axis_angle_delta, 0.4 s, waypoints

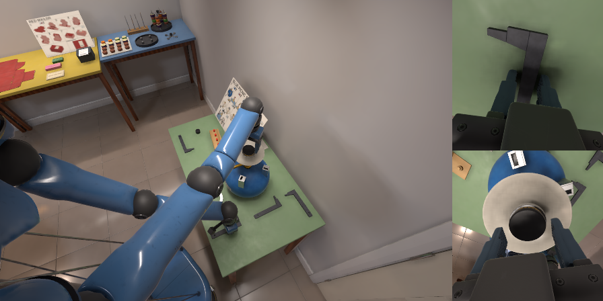R 710 -2 328, 0 0 -100, 33 -95 0, 65. L 462 -118 13, -3 1 -100, -33 -94 0, 32. Base. Camera 282 -352 1046, 39 45 -80, 72 -69 -4

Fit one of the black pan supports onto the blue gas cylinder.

right position: 0.0 0.0 0.0; rotation: -0.53 -0.85 0.01 0.5
left position: 0.0 0.0 0.0; rotation: 0.53 -0.46 -0.72 0.5; gripper: 1.0
base: 0.0 0.0 0.0
